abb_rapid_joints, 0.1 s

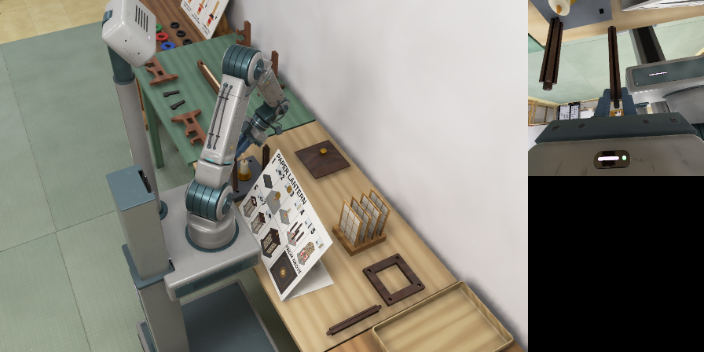R joints -40 32 -5 117 26 73 21, 261 256 255, -71 -3 -71, -3 -100 7, 19. Torso joints 596. Base. Camera -248 -878 1498, 32 59 -74, 89 -46 2
MoveAbsJ [-40.0,31.6,-4.6,117.4,26.1,73.2,21.2], vmax, fine, tool0;
g_MoveTo 19.2;
Set_torso [595.8];
Set_base [0.0,0.0,0.0];

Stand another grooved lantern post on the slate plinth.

MoveAbsJ [-39.1,34.7,-2.9,117.3,26.5,69.7,15.8], vmax, fine, tool0;
g_MoveTo 0.4;
